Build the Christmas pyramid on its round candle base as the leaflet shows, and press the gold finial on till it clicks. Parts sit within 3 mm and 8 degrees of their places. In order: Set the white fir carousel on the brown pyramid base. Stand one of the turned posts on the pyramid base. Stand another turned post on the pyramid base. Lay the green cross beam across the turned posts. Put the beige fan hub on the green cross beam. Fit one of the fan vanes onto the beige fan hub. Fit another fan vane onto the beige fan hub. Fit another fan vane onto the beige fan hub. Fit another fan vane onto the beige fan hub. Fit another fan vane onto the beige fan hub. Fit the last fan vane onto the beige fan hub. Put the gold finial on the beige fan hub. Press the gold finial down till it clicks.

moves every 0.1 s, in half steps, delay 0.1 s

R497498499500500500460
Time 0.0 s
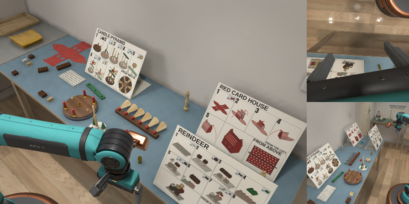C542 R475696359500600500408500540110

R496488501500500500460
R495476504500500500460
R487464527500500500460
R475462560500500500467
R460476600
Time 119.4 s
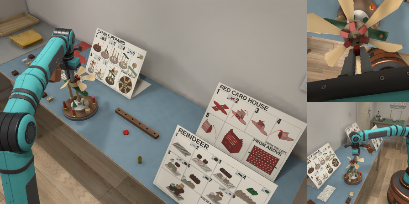C542 R395711523494600498595505471011

hold
hold
R501500497
hold
hold
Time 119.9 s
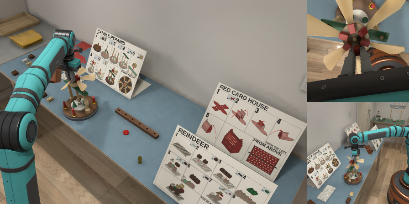C542 R395713524495600496595504470011

R501502497
R501506497
R501510497
R501512497
hold
hold
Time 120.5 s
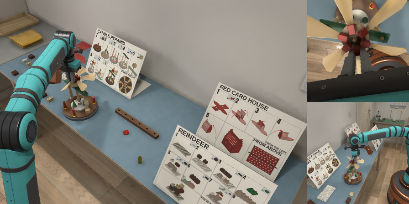C542 R395715524495600496595504470011

hold
R501498496500500500510
R499498496500500500504
R499494498
R501482497
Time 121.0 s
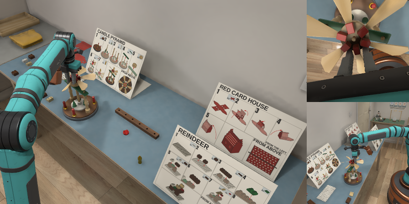C542 R395716523495600496595504470016

R505464494500502500500
R521436479502506499500
R544416459502512499528
R578426427502522499500
R606452404501530497500
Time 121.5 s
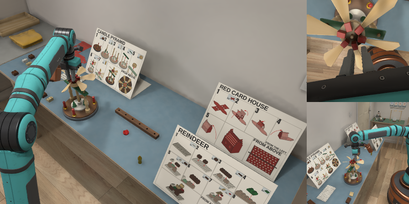C542 R397709521495600496595503468025

R624490388501534497500
R633518381501536497500
R632540379501536497500
R633554381499538498500
R629564382499536496500
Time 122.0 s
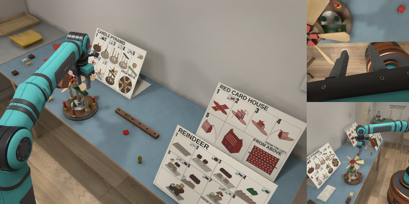C542 R419706501495600499586503448043

R627572385499536496500
R626576385501536496500
R626576385501536496500
R626578385501536496500
R626578385499534496500
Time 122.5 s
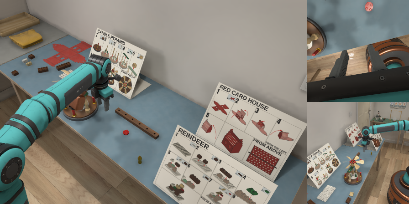C542 R444720479497600500571502429043

R626578385499534496500
R626578385499534496500
R624580386499536496500
R622580388499536496500
R613584398499532496500
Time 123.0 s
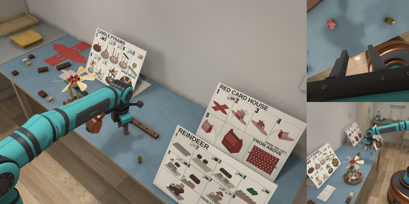C542 R468735457498600500553501415043

R598586411499528496500
R568578437
R539564463499512498500
R518540484
hold
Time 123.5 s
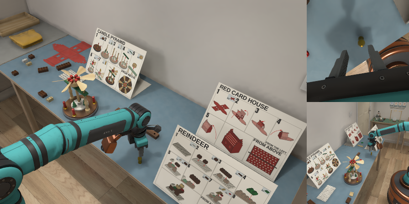C542 R485751441499600500538501407043

hold
hold
R497500499
hold
hold
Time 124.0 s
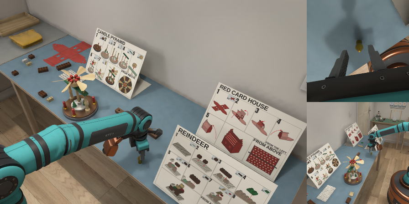C542 R486754441500600500536500407043

R496506495
R496514493
R495532491
R496544495
R497546497
R497538499
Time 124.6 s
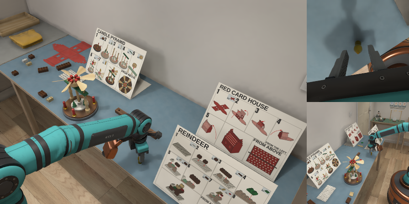C542 R485758440500600500536500407043

R497524499
R497512499500500500460
R497502499500500500460
R497498499500500500460
hold
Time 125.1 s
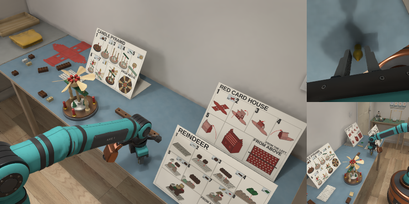C542 R485763440500600500536500407019

hold
R498484501
R495466504
R480436517
R463412535500498500500
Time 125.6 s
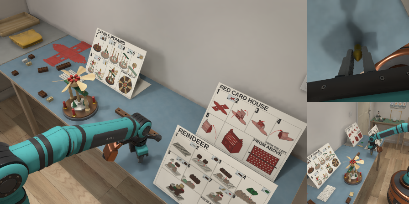C542 R485761440500600500536500407018

R437400560
R417398583500496500500
R400402596
R392404605501496502500
R389406606501496502500
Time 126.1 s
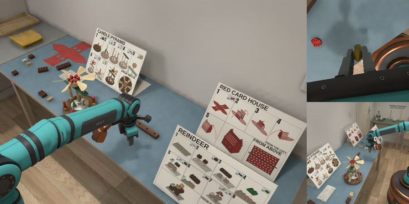C542 R470741455500600499538499407018

R389406608501496502500
R389408608501496502500
R389408608501496502500
R389408608501494502500
R389408606
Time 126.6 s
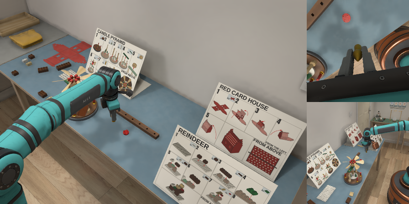C542 R449723477500600499540499408018

R389406606501496502500
R389408608501496502500
R390410610501496502500
R388418610501496502500
R385426614501496502500
